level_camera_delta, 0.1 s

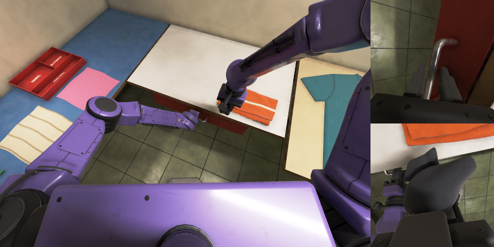R 173 554 342, 0 100 0, 91 1 -41, 24. L 57 766 410, 23 82 52, 33 -57 75, 29. Base. Camera 1461, 0 90 44, 100 0 0

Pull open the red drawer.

R500500500500500500490 L487501471495500502500 B500500500
